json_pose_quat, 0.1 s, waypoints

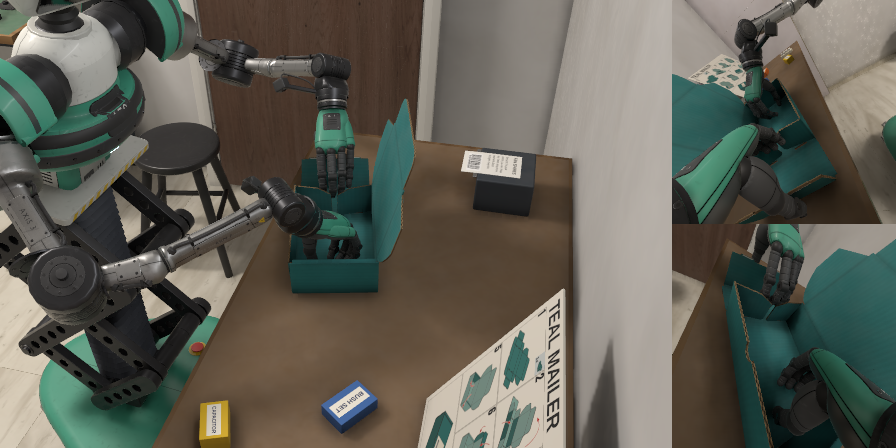R 522 -22 17, 0 -1 -100, 42 91 -1, 28, tips 10 22 124, 21 64 124, 4 67 124, -12 70 122, -27 71 109. L 450 178 48, 3 -10 -99, -36 93 -11, 85, tips 15 3 125, 21 -98 126, 3 -98 125, -13 -98 122, -28 -99 105. Base. Camera 871 -899 861, -27 73 -63, 94 33 -2
{"right": {"position": [0.522, -0.022, 0.017], "rotation": [0.004, 0.217, 0.976, -0.007], "gripper": 0.028, "thumb": [0.010, 0.022, 0.124], "index": [0.021, 0.064, 0.124], "middle": [0.004, 0.067, 0.124], "ring": [-0.012, 0.070, 0.122], "little": [-0.027, 0.071, 0.109]}, "left": {"position": [0.450, 0.178, 0.048], "rotation": [0.006, -0.183, 0.982, -0.053], "gripper": 0.085, "thumb": [0.015, 0.003, 0.125], "index": [0.021, -0.098, 0.126], "middle": [0.003, -0.098, 0.125], "ring": [-0.013, -0.098, 0.122], "little": [-0.028, -0.099, 0.105]}, "base": [0.000, 0.000, 0.000]}

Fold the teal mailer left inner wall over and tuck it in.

{"right": {"position": [0.521, -0.022, 0.002], "rotation": [-0.001, 0.217, 0.976, -0.005], "gripper": 0.014, "thumb": [0.016, 0.029, 0.123], "index": [0.021, 0.067, 0.125], "middle": [0.004, 0.068, 0.125]}, "left": {"position": [0.457, 0.166, 0.057], "rotation": [-0.003, -0.186, 0.982, -0.016], "gripper": 0.074, "thumb": [0.016, -0.009, 0.126], "index": [0.021, -0.098, 0.125], "middle": [0.004, -0.098, 0.125], "ring": [-0.013, -0.099, 0.121]}}
